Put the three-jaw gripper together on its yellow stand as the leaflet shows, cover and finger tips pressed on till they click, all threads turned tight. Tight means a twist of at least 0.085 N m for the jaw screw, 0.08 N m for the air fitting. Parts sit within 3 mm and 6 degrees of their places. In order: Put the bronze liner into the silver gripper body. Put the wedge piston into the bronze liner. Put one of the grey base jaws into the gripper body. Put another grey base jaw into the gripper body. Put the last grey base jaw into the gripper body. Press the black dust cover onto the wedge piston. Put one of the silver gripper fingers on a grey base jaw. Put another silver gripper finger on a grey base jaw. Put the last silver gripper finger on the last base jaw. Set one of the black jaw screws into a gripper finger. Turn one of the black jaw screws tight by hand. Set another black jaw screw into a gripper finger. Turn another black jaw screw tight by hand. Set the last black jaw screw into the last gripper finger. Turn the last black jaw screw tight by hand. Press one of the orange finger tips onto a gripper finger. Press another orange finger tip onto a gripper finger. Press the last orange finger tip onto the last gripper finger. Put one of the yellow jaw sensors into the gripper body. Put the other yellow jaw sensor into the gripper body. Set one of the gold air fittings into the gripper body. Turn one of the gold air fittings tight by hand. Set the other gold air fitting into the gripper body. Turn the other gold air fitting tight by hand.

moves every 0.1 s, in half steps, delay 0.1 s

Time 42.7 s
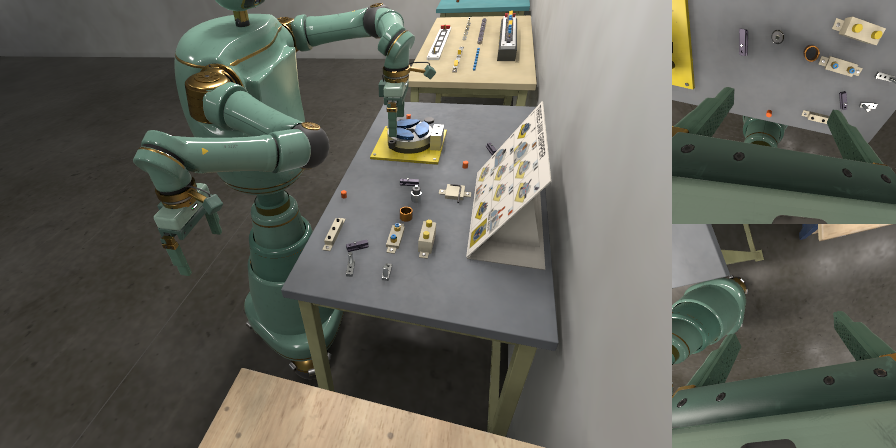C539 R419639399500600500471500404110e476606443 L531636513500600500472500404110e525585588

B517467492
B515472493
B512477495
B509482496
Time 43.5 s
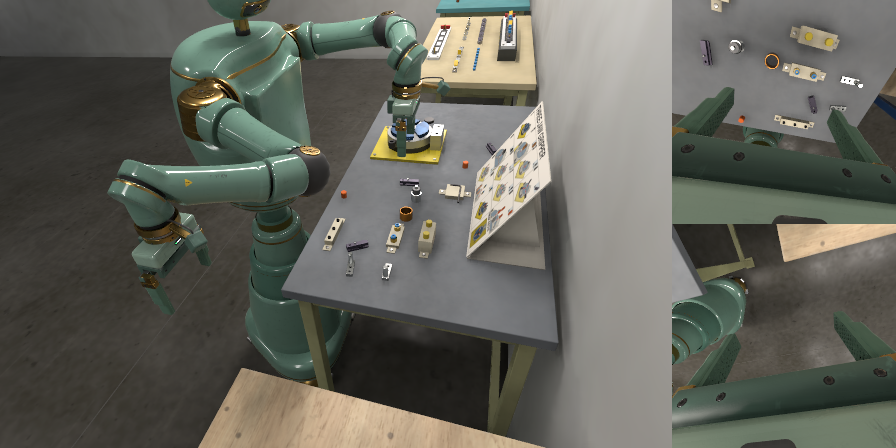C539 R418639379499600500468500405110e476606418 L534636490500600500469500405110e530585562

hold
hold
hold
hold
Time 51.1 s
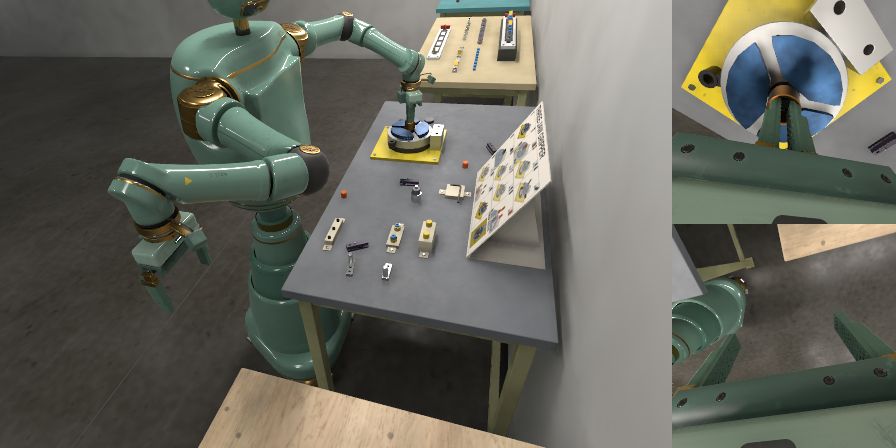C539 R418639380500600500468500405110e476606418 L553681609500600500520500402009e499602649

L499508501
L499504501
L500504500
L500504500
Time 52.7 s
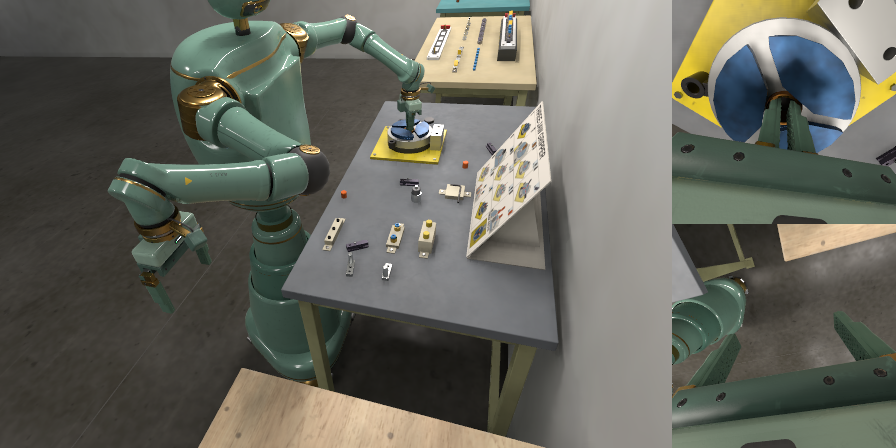C539 R418639380500600500468500405110e476606418 L553689608500600500520500402010e500604647

L500506500
L500504500
hold
L500504500
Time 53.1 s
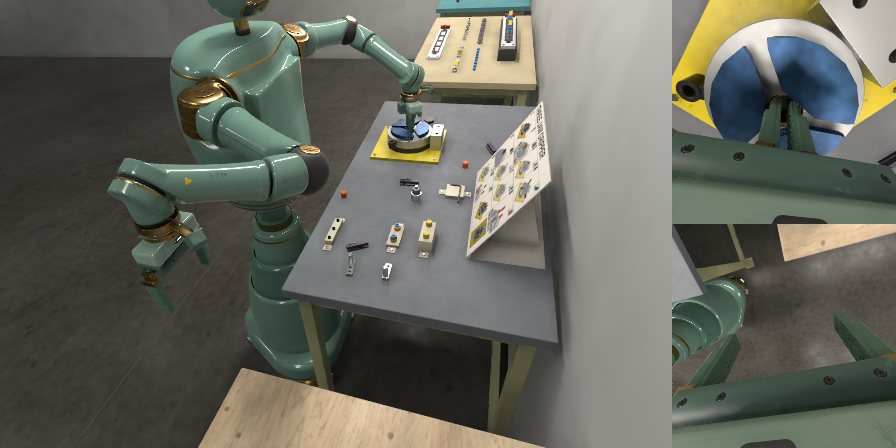C539 R418639380500600500468500405110e476606418 L553690608500600501520501402010e501605647

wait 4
L500504500500500500495
L500504500500500500495
L500504503
hold
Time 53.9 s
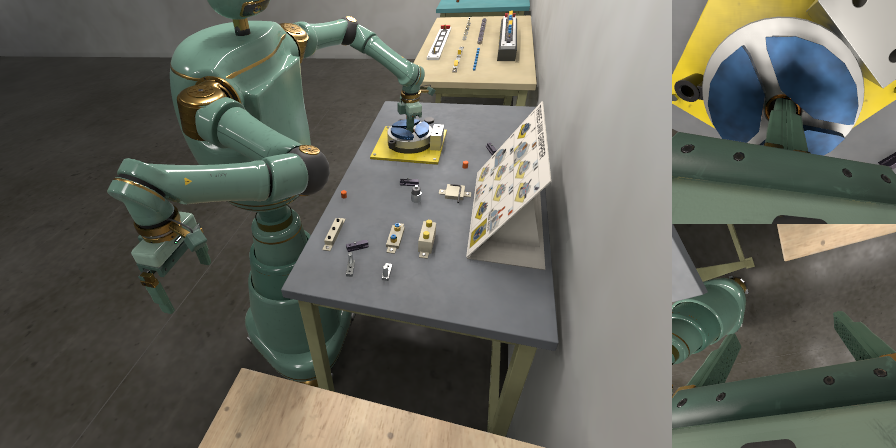C539 R418639380500600500468500405110e476606418 L553691608500600501520501402000e501605647

hold
hold
hold
L500468500
L500436500
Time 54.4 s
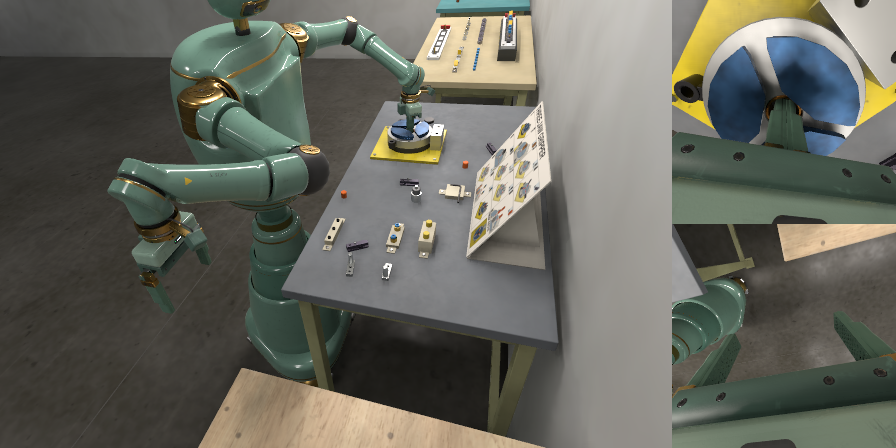C539 R418639380500600500468500405110e476606418 L553690608500600501520501402000e500604648

L499432501
L498444493500500500517
L495468455
L492486417
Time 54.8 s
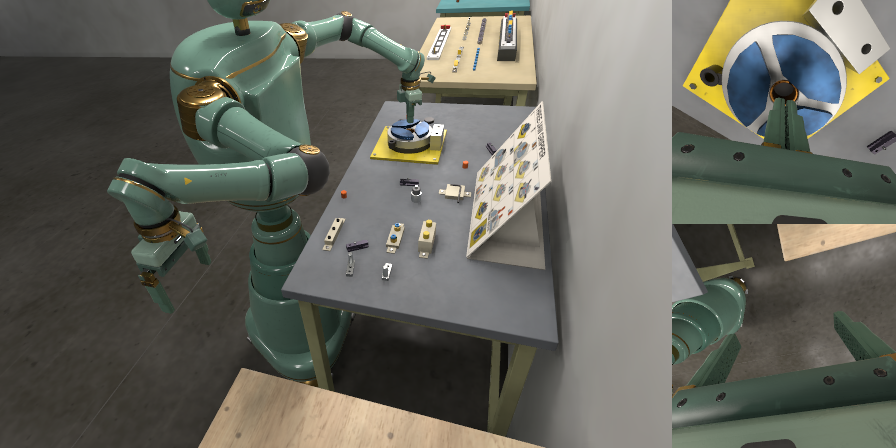C539 R418639380500600500468500405110e476606418 L553677607501600500520500402017e499601649

L490494399
L488494394e552508455
L487496390
L485500386497500500500
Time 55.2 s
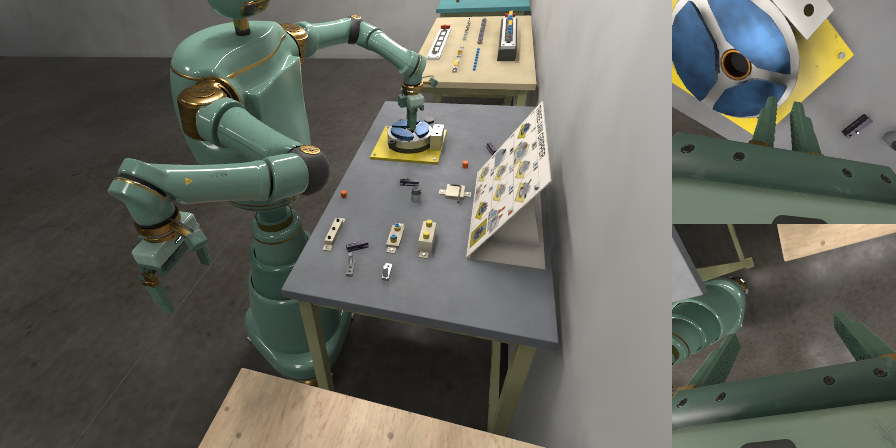C539 R418639380499600500468500405110e476606418 L551676584500600501520501402017e511604639

L487504384
L487504384
L487506384
L485510383
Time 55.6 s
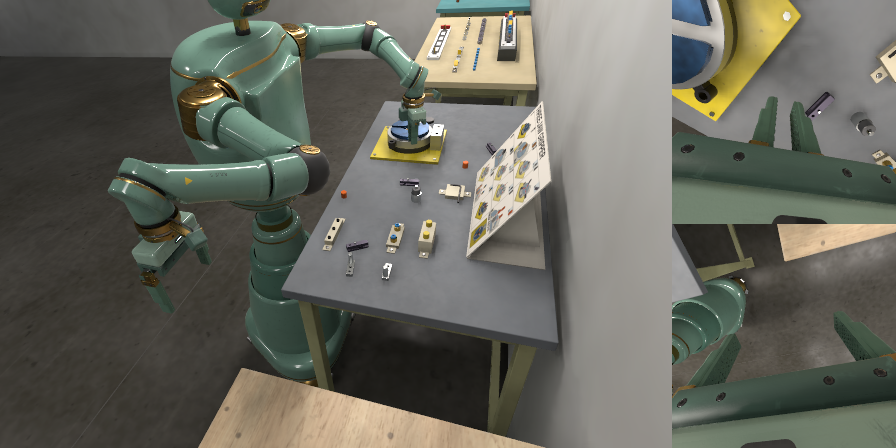C539 R418639380499600500468500405110e476606418 L549677559500600500520500402017e523608621

L485514386
L487516387
L487516399
L489518411
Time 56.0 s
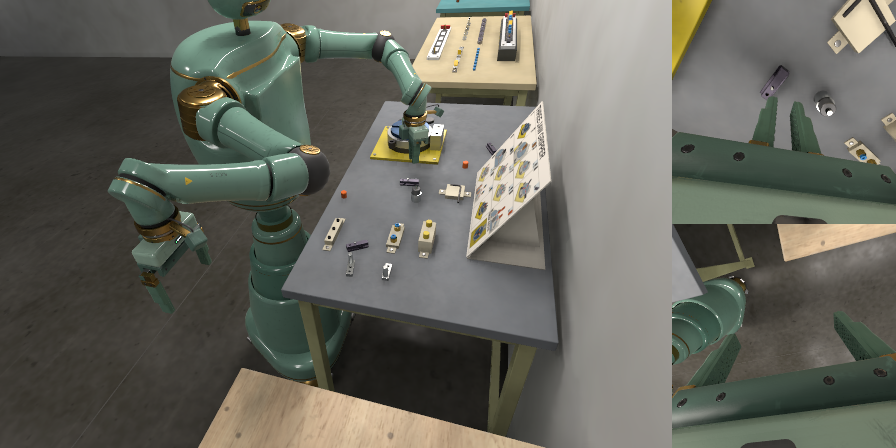C539 R418639380499600500468500405110e476606418 L547679536500600501520500402017e529610605

L493520431
L495518449
L496510475
L498502493
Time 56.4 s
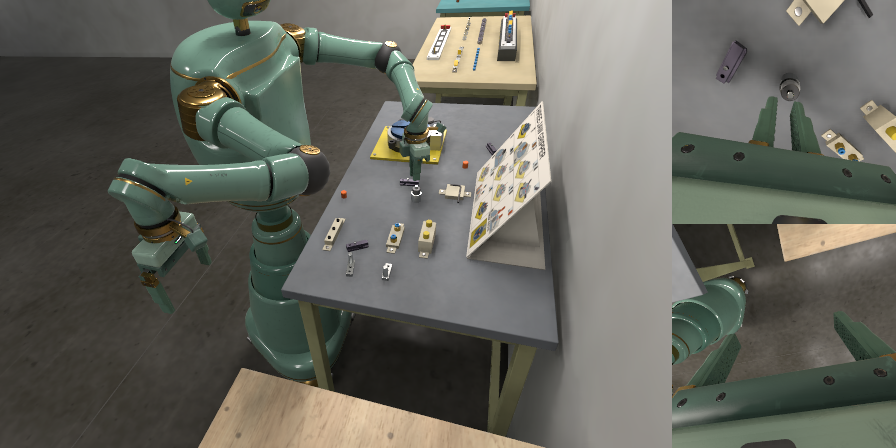C539 R418639380499600500468500405110e476606418 L545684519500600500520500402017e531614588

hold
hold
hold
hold
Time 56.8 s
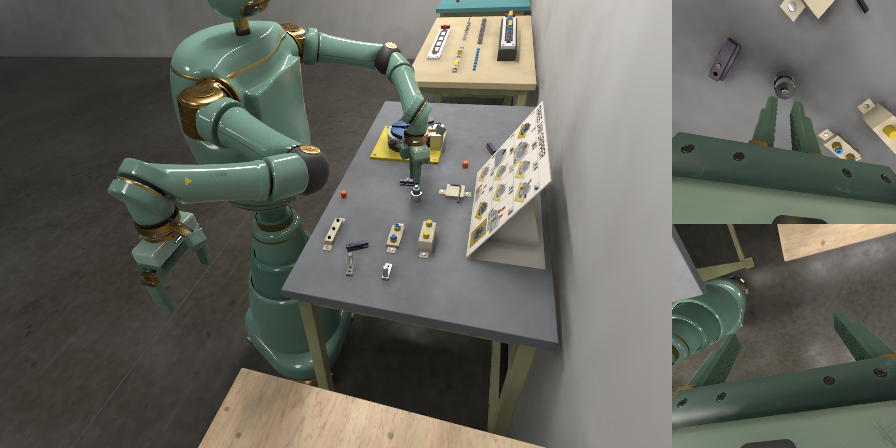C539 R418639380500600500468500405110e476606418 L545684519500600500520500402017e531614589

L506516503
L510532504
L506534503
L501526501
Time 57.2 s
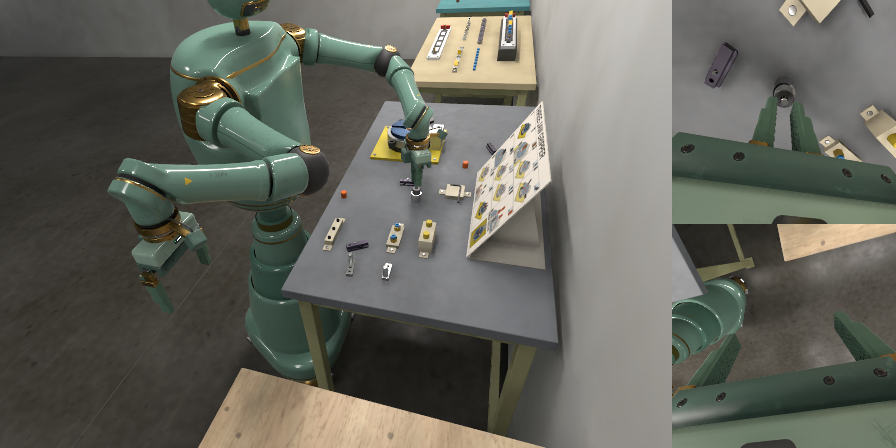C539 R418639380500600500468500405110e476606418 L546688520500600500520500402017e531616588

L500518500500500500500
L499512499
hold
L499502501
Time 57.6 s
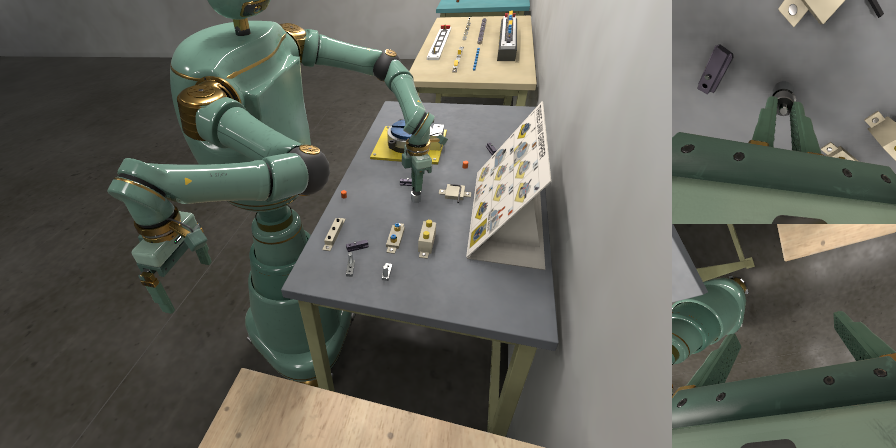C539 R418639380500600500468500405110e476606418 L546692519500600500520500402017e530619587

hold
hold
L499500501
L499498501
hold
hold
L500498500500500500483
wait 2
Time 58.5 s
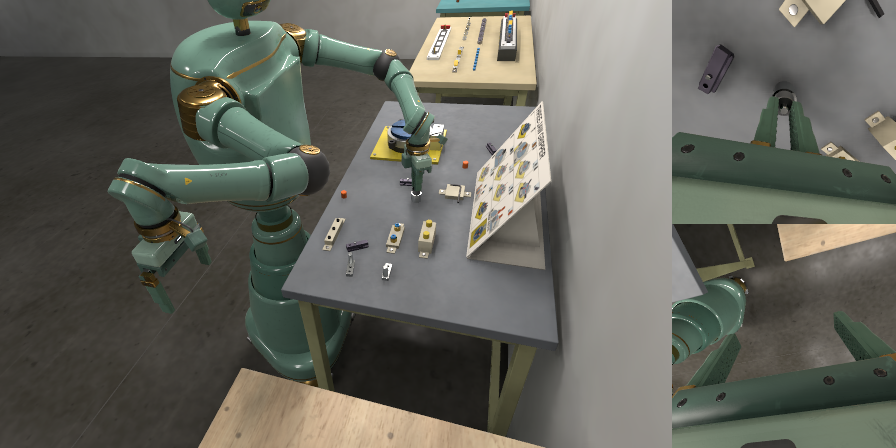C539 R418639380500600500468500405110e476606418 L546692520500600500520500402009e530619587

hold
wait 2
L500466500
L499436510
L505428562
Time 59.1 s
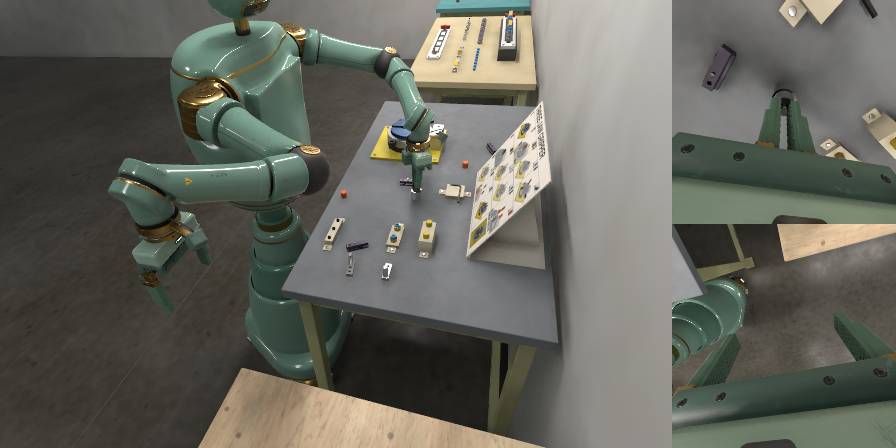C539 R418639380499600500468500405110e476606418 L546687520500600500520500402009e531617588

L512432617
L513442637
L511452630
L512460625
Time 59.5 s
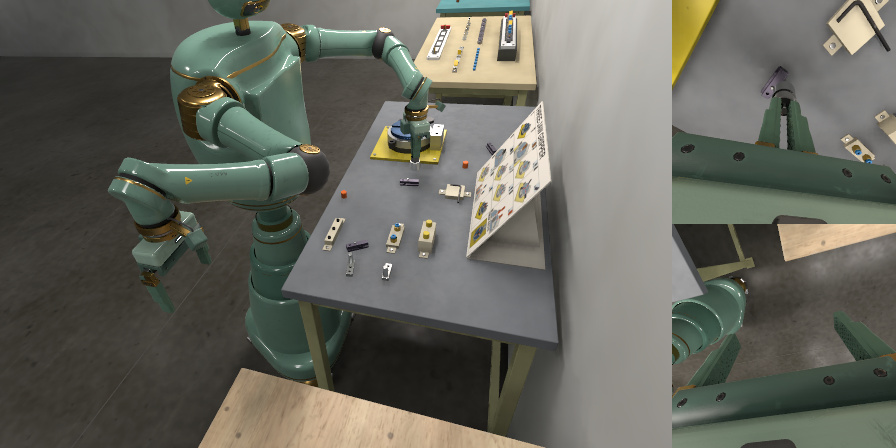C539 R418638380500600500468500405110e476606418 L548674544500600499520499402009e529608609

L512466625
L511472630
L511476633
L511484630
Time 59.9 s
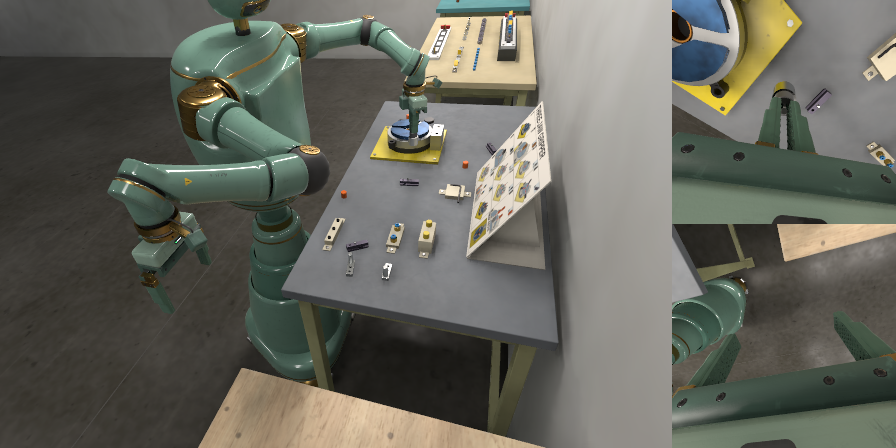C539 R418639380500600500468500405110e476606418 L550667571500600499520499402009e517602631

L513490628
L511500621
L509510609
L506518585
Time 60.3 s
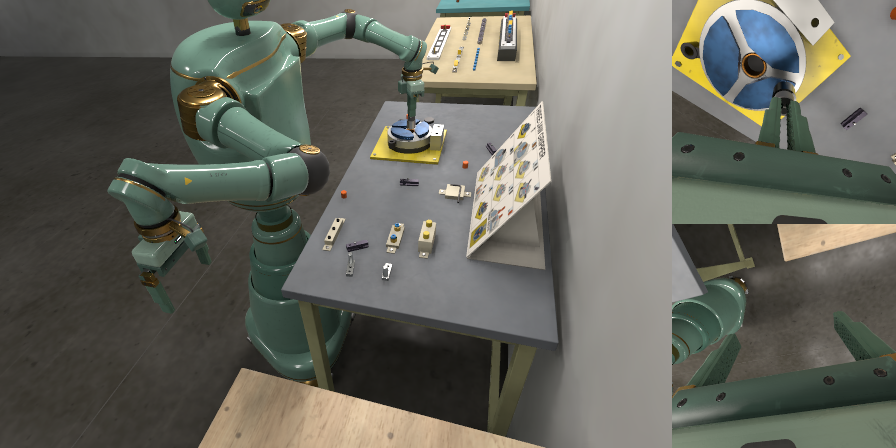C539 R418639380500600500468500405110e476606418 L552666598500600499520499402009e503599646

L504522558
L503514530
hold
hold
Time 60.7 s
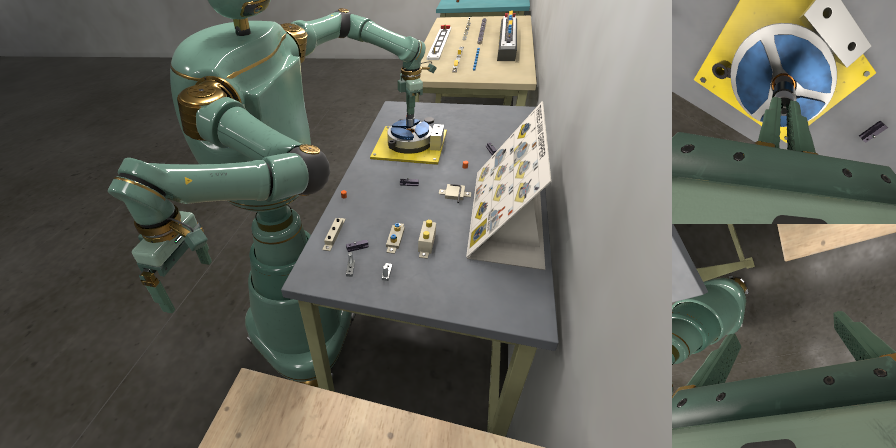C539 R418639380500600500468500405110e476606418 L553670609500600500520500402009e497599651

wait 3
L497504500
L497508500501500501500
L499510499
L500508500
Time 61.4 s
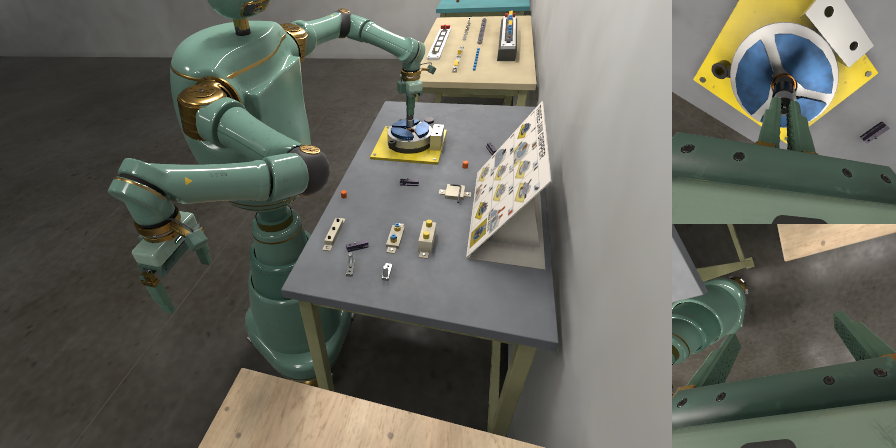C539 R418639380500600500468500405110e476606418 L553672608499600500520500402009e497600650

L500508500
L499508501
L497508500
L499508499
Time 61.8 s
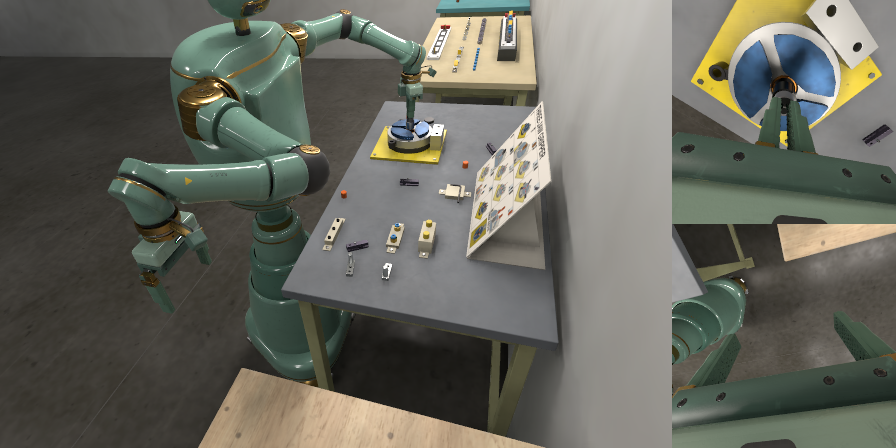C539 R418639380500600500468500405110e476606418 L553674609499600500520501402009e498600650

L500510500
L499508501
L499504501
L500502500
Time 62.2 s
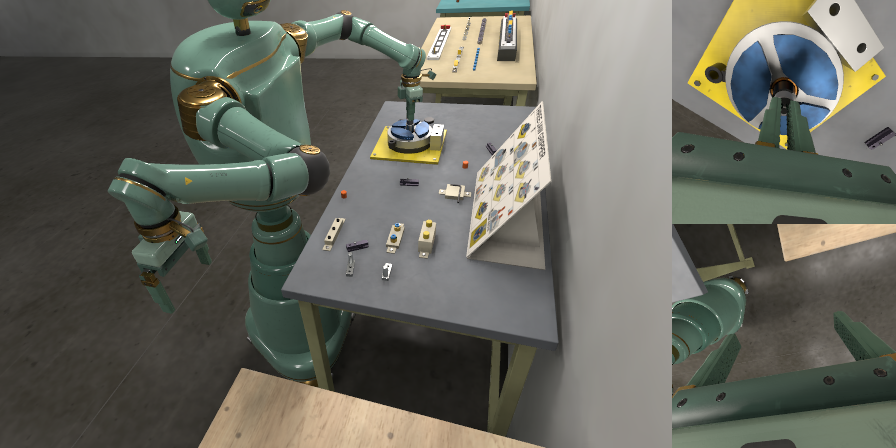C539 R418639380500600500468500405110e476606418 L553677608499600500520501402009e498601650

L499502499
L499504499
L500508500
L499510501
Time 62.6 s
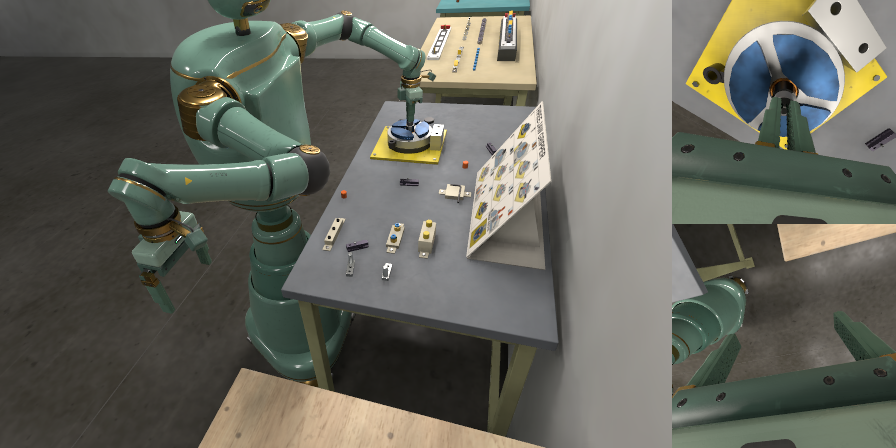C539 R418639380500600500468500405110e476606418 L553678608499600500520501402009e498601649

L497508500
L499508499
L500508500
L500510500
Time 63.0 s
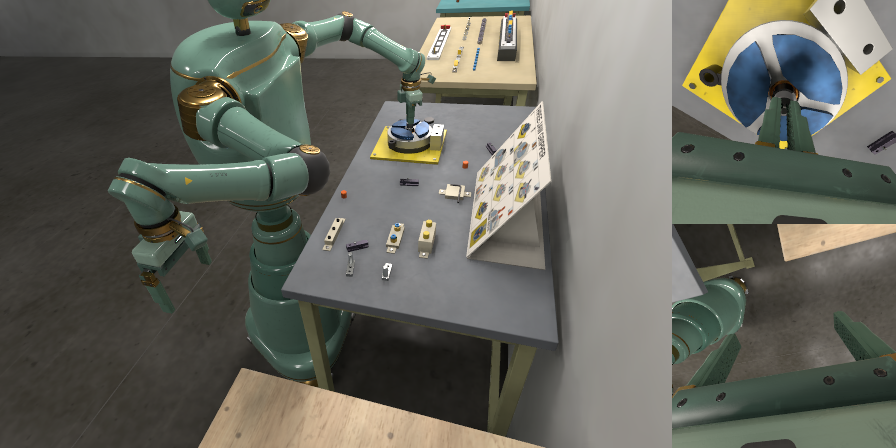C539 R418639380500600500468500405110e476606418 L553680608499600500520501402009e499602649

L499510499
L499508499
L499508501
L499508501
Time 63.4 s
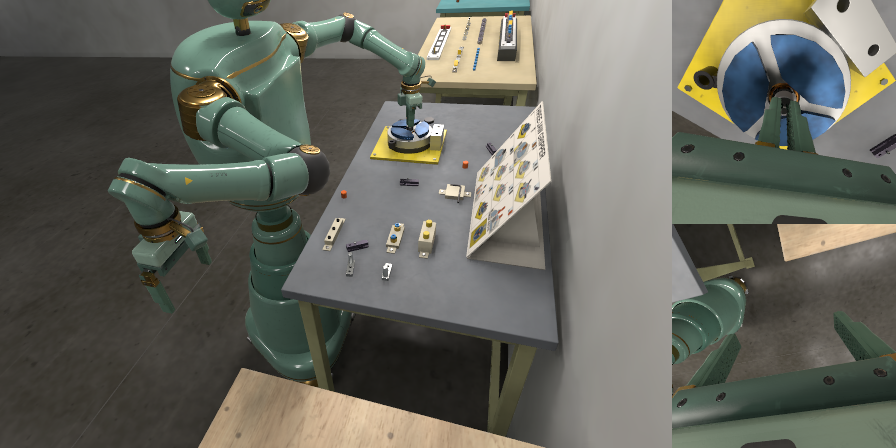C539 R418639380500600500468500405110e476606418 L553683608499600500520501402009e499603649

L500506500
hold
hold
hold
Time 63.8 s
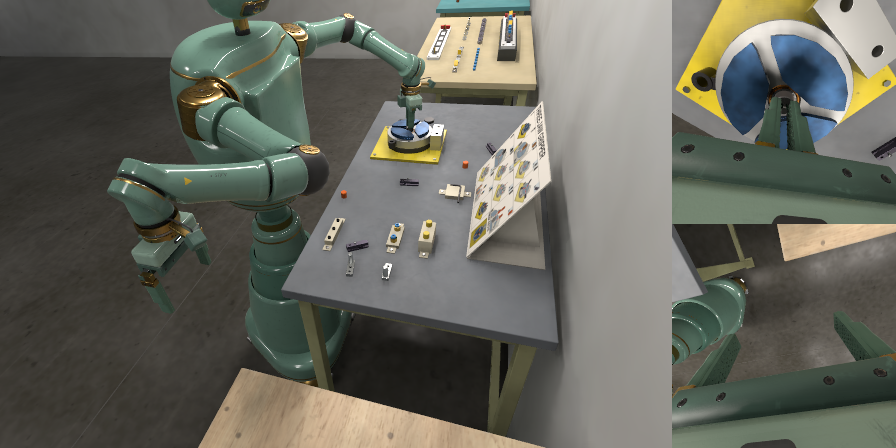C539 R418639380500600500468500405110e476606418 L553684608499600501520501402009e499603648

L500498500
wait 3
L500500500500500500511
hold
hold
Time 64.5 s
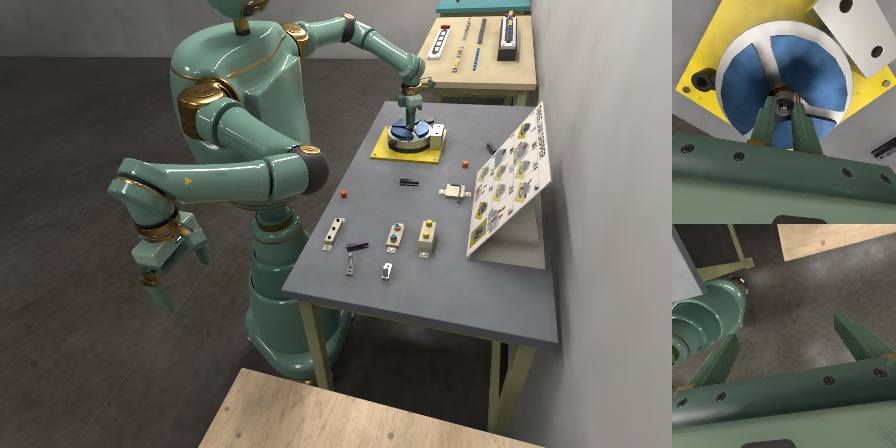C539 R418639380500600500468500405110e476606418 L553684608499600501520501402020e500603648

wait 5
L499500501
hold
hold
L497474500
L495448493500508500491
L480446457500548500500
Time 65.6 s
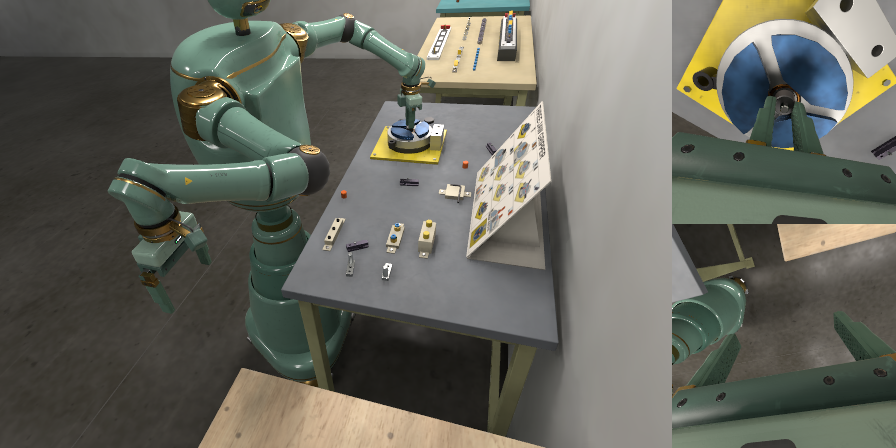C539 R418639380499600500468500405110e476606418 L553682608499600500520500402020e499602649

L464456415499588501500
L454470393499594501500
L451482387500586500500
L450492386500578500500
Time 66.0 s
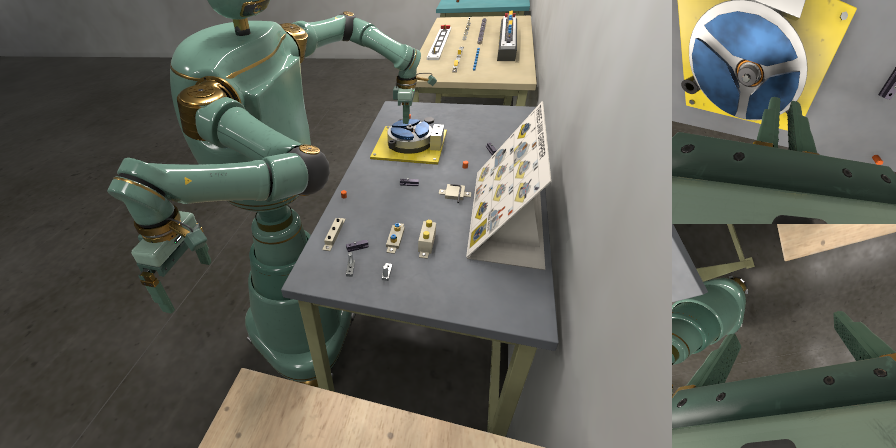C539 R418639380500600500468500405110e476606418 L545672590500600500461500408011e504603645

L448498385499572501500
L448502385499570501500e562518429
L448504385499568501500
L449506388500566500500
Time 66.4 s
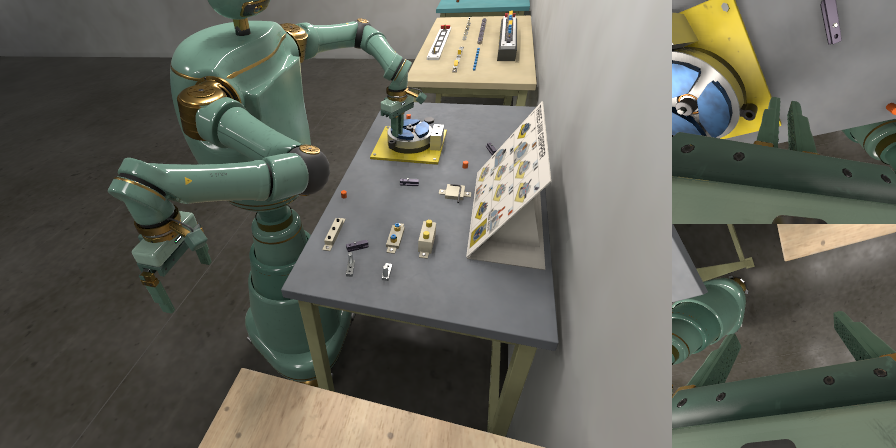C539 R418639380499600500468500405110e476606418 L535672564500600501418500443011e518607630

L449508388499564501500
L449510388499564501500
L449512388497564500500
L450514386497564500500
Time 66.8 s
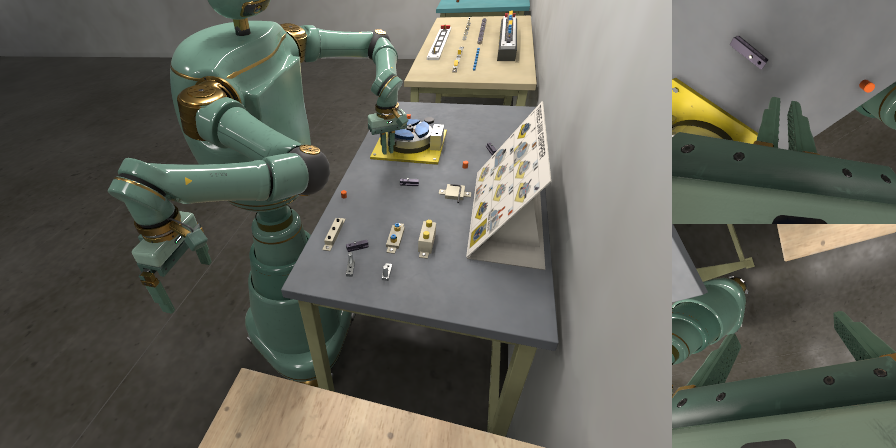C539 R418639380499600500468500405110e476606418 L525673542500600501401500484011e526611613

L450514386499564501500
L449516388500562500500
L449518388497562500500e489536382
L450520389497562500500e477538386
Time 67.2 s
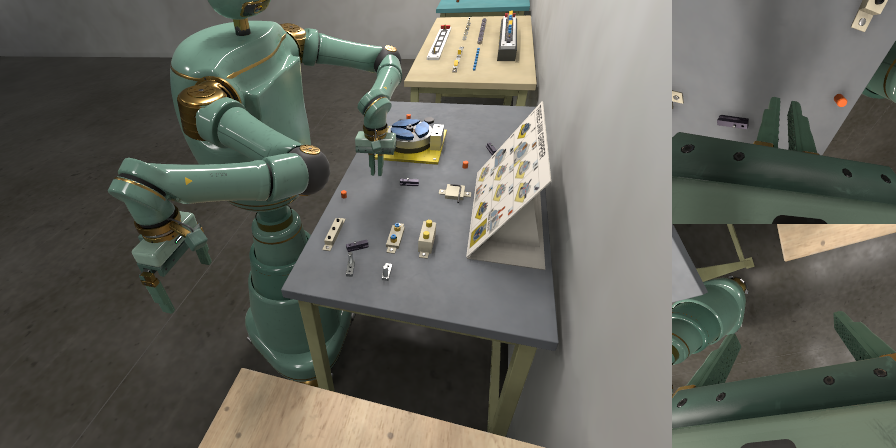C539 R418639380499600500468500405110e476606418 L513677513500600502408499538011e530619579

L451522390497562500500e467534388
L451524390497564500500e457534393
L451526390497564500500
L456528397496560499500
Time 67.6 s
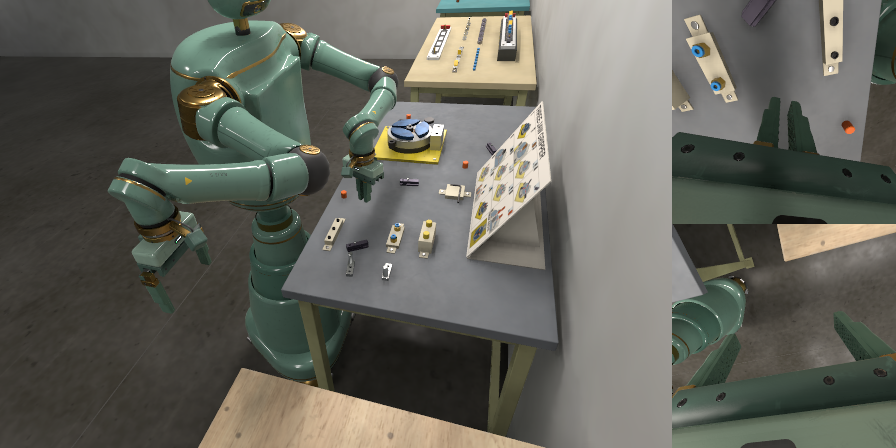C539 R418639380499600500468500405110e476606419 L504682492500600502432499573011e524625560

L461528410496556499500
L470528429497546500500
L479524449499536499500
L492514473499520499500
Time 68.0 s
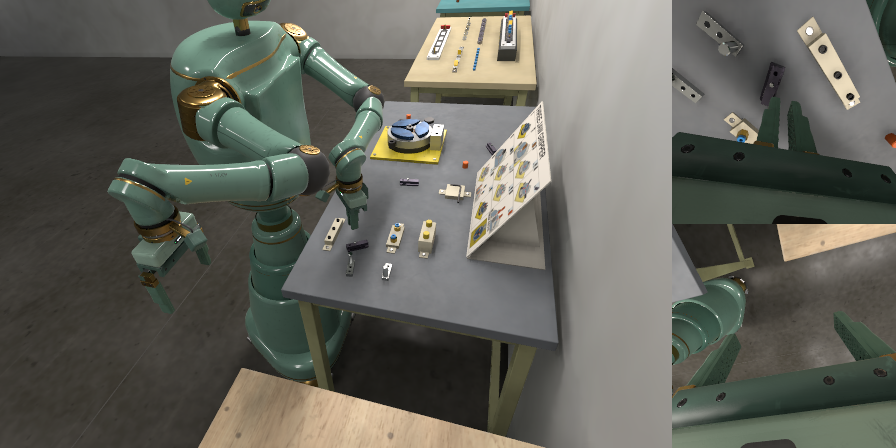C539 R418639380500600500468500405110e476606418 L494689470500600501472499596011e509630539

hold
hold
hold
hold
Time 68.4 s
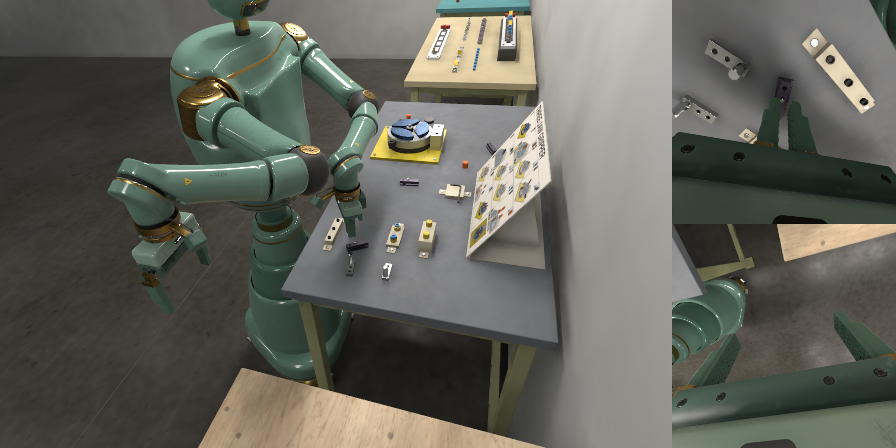C539 R418639380500600500468500405110e476606418 L494690468500600501477499597011e508630538

hold
L507524501497500500500
L514546502
L513542504
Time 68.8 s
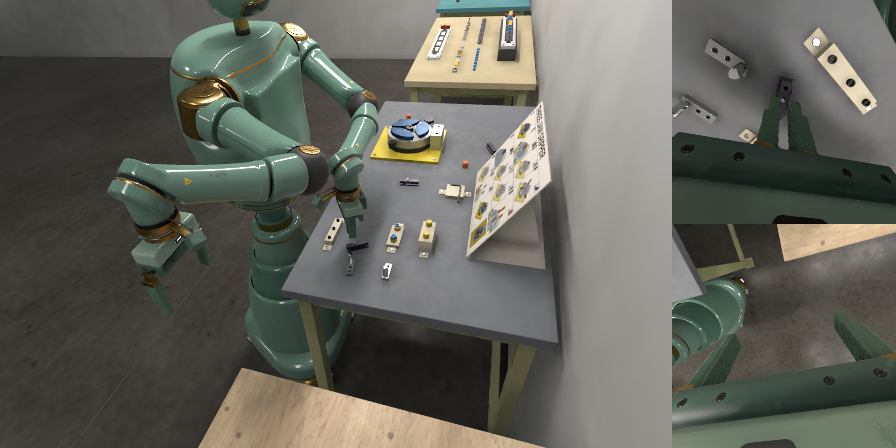C539 R418639380500600500468500405110e476606418 L495694468500600500477500597011e507633539

L503526503
L499516501
L500512500
L500506500
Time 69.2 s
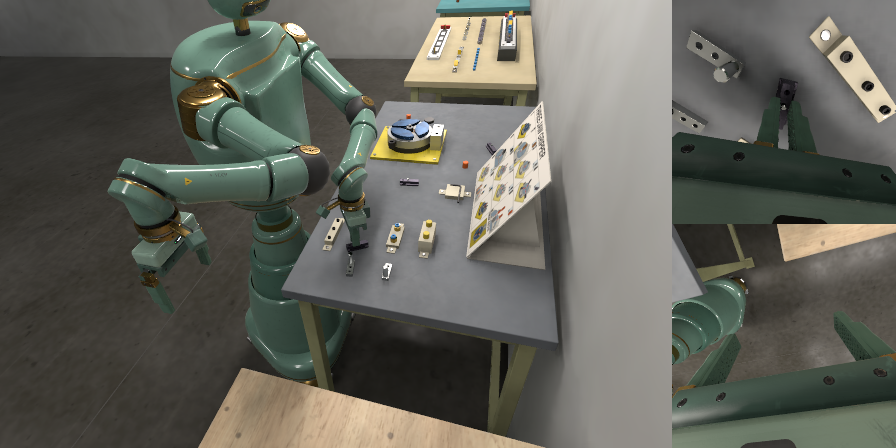C539 R418639380500600500468500405110e476606418 L496700469500600500477500597011e506635540

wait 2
L500500500
L500498500
hold
L499498501500502500489
hold
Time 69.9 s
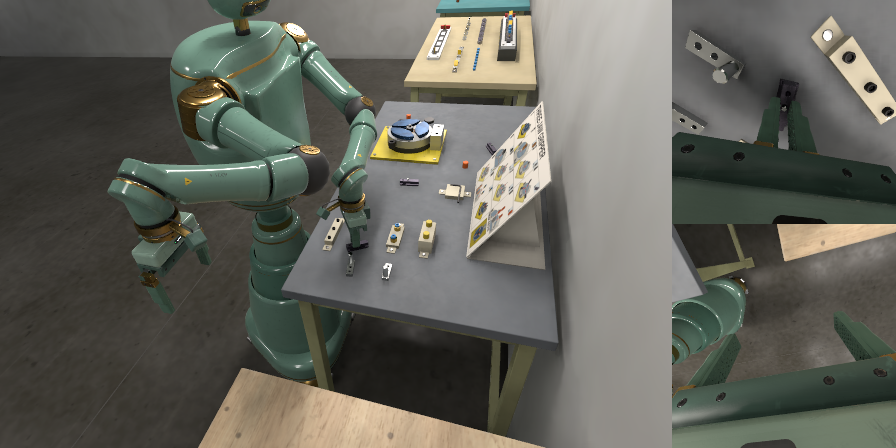C539 R418639380500600500468500405110e476606418 L496700468500600500477500597011e506635540

hold
hold
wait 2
L500468500
L506440508500494500500
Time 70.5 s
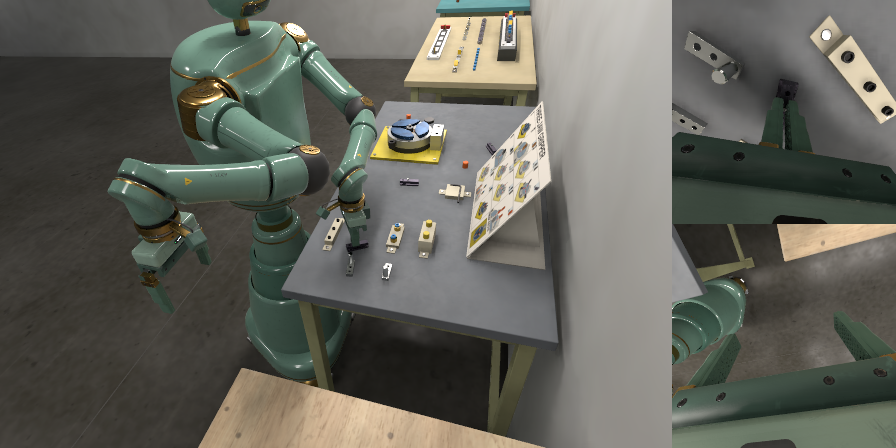C539 R418639380500600500468500405110e476606418 L496697468500600500478501598005e507634540

L531438552500468500500
L558446599501442501500
L569456617500440503500
L564466613501450501500
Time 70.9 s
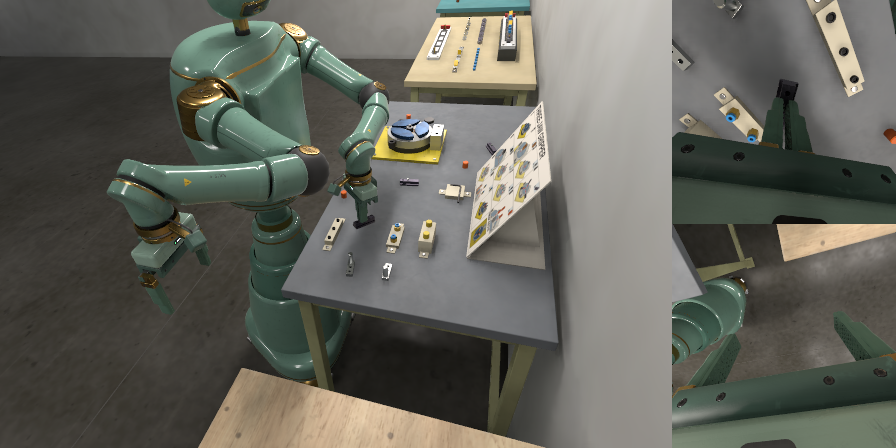C539 R418639379500600500468500405110e476606418 L504686483501600498451502587005e517629551

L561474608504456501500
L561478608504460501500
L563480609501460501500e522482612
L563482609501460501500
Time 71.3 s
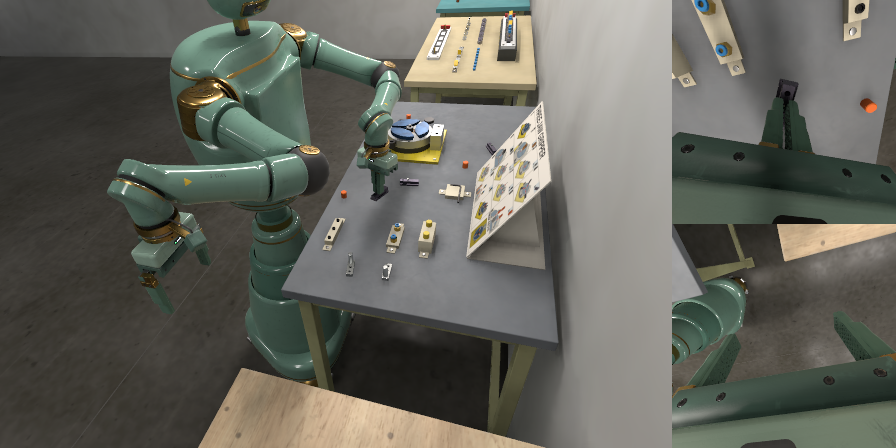C539 R418639379500600500468500405110e476606418 L519680509501600499423501564005e529623582

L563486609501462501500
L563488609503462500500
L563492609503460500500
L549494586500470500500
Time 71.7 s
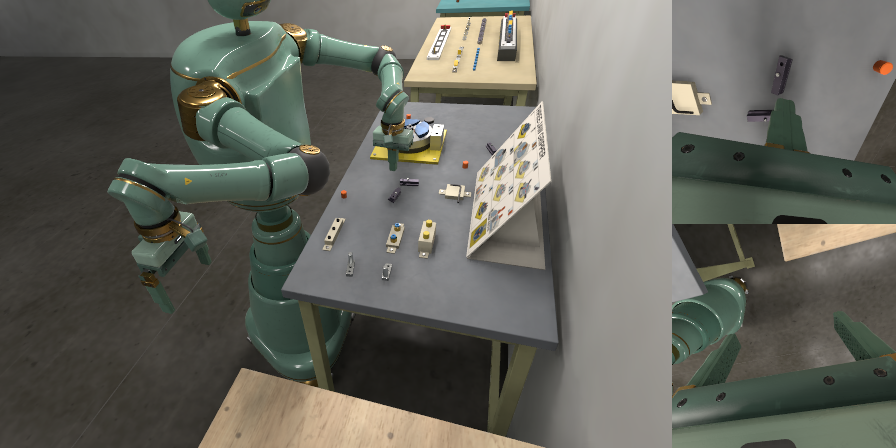C539 R418639380500600500468500405110e476606418 L531678530500600500409501543000e528619600

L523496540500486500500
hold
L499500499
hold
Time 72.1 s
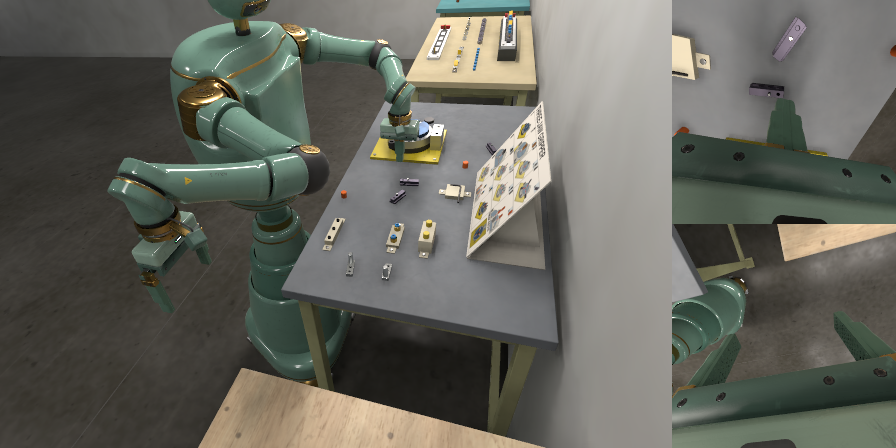C539 R418639379500600500468500405110e476606418 L535677538500600499406501533000e526617610

hold
L493512478500516500512
L487526452500532500500
L483538441500540500500
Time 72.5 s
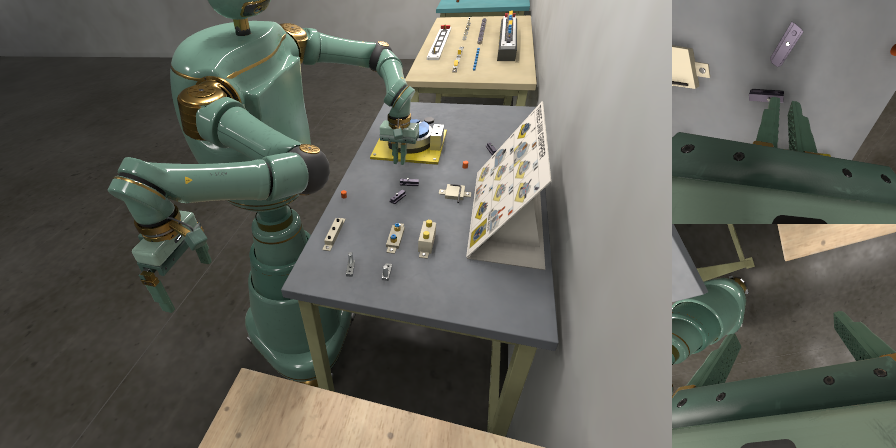C539 R418638380500600500468500405110e476606418 L534679535500600499409500541012e526618608

L485544445500542500500
L487540455500538500500
L489530468499530499500
L494514483499516499500
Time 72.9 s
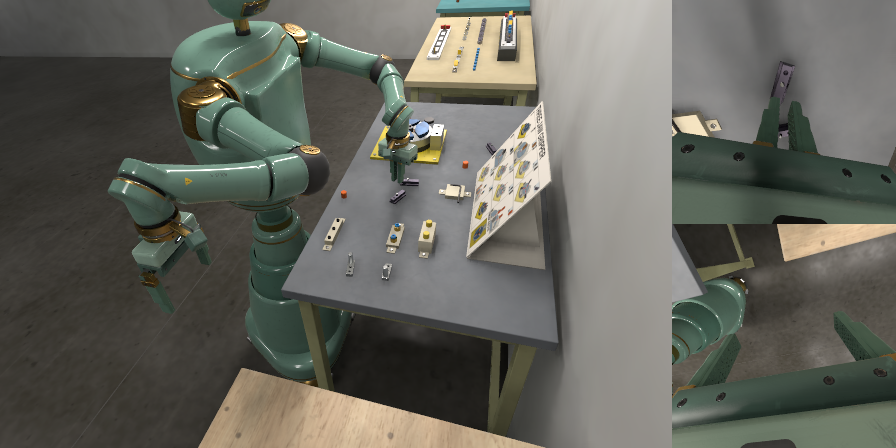C539 R418639380499600500468500405110e476606418 L532689523500600500426500567012e526626595

L497504494
hold
hold
L500526500
L500550500
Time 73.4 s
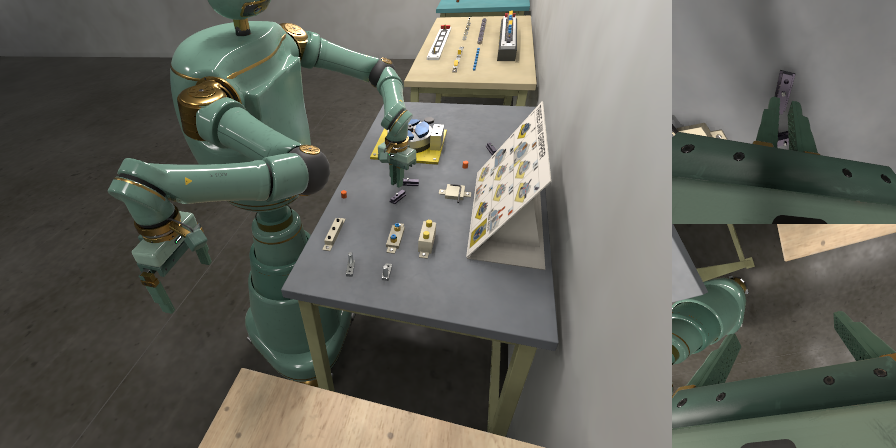C539 R418639380500600500468500405110e476606418 L531690523500600500427500569012e526628594

L500544500
L500528500
L500518500
L500510500
